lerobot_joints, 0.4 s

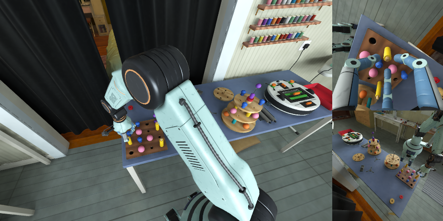R joints -17 35 96 -3 41 35, 488 156 108, 0 0 -100, 96 -27 0, 36, tips 0 -27 147, 22 12 147, -22 13 147. Torso joints 277. Base. Camera 41 170 745, 58 -34 -74, -51 -86 0
{"j1.pos": -17.1, "j2.pos": 34.8, "j3.pos": 96.5, "j4.pos": -3.4, "j5.pos": 41.2, "j6.pos": 34.9, "grip.pos": 25, "thumb_x.pos": 0.0, "thumb_y.pos": -27.1, "thumb_z.pos": 146.7, "index_x.pos": 22.1, "index_y.pos": 12.2, "index_z.pos": 146.6, "middle_x.pos": -21.9, "middle_y.pos": 12.8, "middle_z.pos": 146.6, "t1.pos": 276.7, "forward.pos": 0.0, "left.pos": 0.0, "turn_left.pos": 0.0}

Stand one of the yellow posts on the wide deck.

{"j1.pos": -17.1, "j2.pos": 36.0, "j3.pos": 96.6, "j4.pos": -3.5, "j5.pos": 39.9, "j6.pos": 35.0, "grip.pos": 26, "thumb_x.pos": 0.0, "thumb_y.pos": -27.1, "thumb_z.pos": 146.6, "index_x.pos": 22.5, "index_y.pos": 13.6, "index_z.pos": 146.6, "middle_x.pos": -23.2, "middle_y.pos": 13.0, "middle_z.pos": 146.6, "t1.pos": 276.7, "forward.pos": 0.0, "left.pos": 0.0, "turn_left.pos": 0.0}
